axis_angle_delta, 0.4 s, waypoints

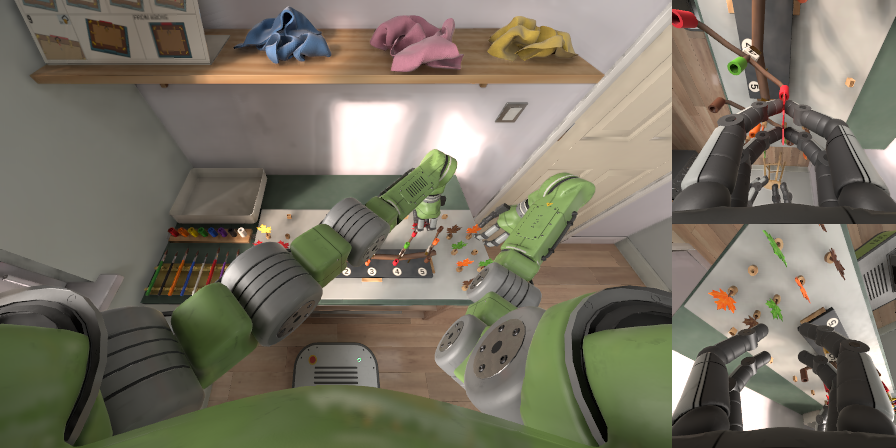R 488 -504 1027, 13 17 -98, -81 59 0, 34, tips 19 -25 146, 18 25 147, -18 25 146, -18 -25 146. L 517 -296 1037, -3 -17 -98, 100 -1 -3, 0, tips 18 5 146, 18 -7 146, -18 -7 146, -18 7 146. Base. Head 0 57. Camera 104 -4 1681, 54 0 -84, 0 -100 0

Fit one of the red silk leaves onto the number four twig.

right position: 0.0 0.0 0.0; gripper: 3.4; thumb: 0.0 0.0 0.0; index: 0.0 0.0 0.0; middle: 0.0 0.0 0.0; ring: 0.0 0.0 0.0
left position: -0.1 0.1 0.1; rotation: -0.92 0.26 0.29 0.3; thumb: 0.0 -0.7 -0.3; index: 0.1 1.0 -0.4; middle: 0.1 0.7 -0.3; ring: 0.1 -0.7 -0.3
base: 0.0 0.0 0.0
head: -0.1 0.0
